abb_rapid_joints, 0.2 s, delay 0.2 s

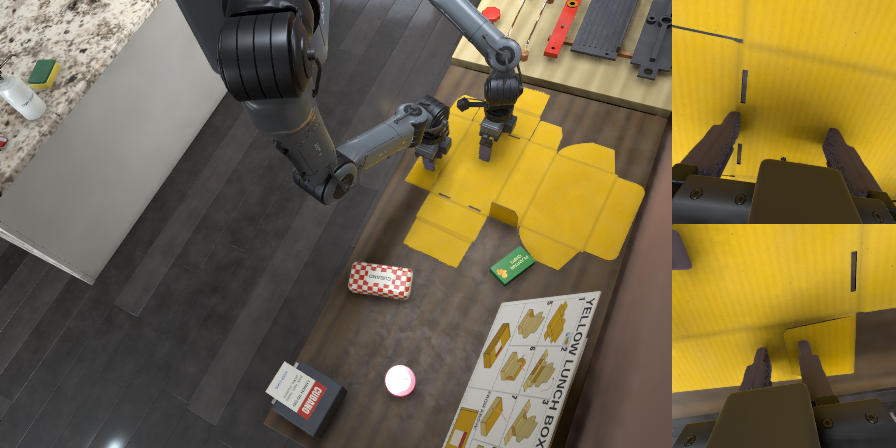R joints -2 -2 -50 67 5 -65 75, 263 49 825, 3 4 -100, -49 -87 -5, 33. L joints 31 8 -63 43 -44 -42 62, 422 100 815, 0 0 -100, -50 -87 0, 94. Torso joints 693. Base. Camera 230 -734 2015, -17 45 -88, 98 3 -17
T_ROB_R: MoveAbsJ [-1.6,-2.1,-50.1,67.3,4.9,-64.9,75.1], vmax, fine, tool0;
T_ROB_R: g_MoveTo 32.6;
T_ROB_L: MoveAbsJ [31.4,8.3,-63.2,42.9,-44.3,-41.8,61.8], vmax, fine, tool0;
T_ROB_L: g_MoveTo 93.6;
Set_torso [693.3];
Set_base [0.0,0.0,0.0];

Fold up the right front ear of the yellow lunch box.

T_ROB_R: MoveAbsJ [-4.0,0.9,-50.1,74.9,5.2,-69.2,74.6], vmax, fine, tool0;
T_ROB_R: g_MoveTo 46.5;
T_ROB_L: MoveAbsJ [31.2,7.5,-63.7,40.8,-42.8,-40.6,60.7], vmax, fine, tool0;
T_ROB_L: g_MoveTo 94.0;
Set_torso [692.4];
Set_base [0.1,0.2,0.0];
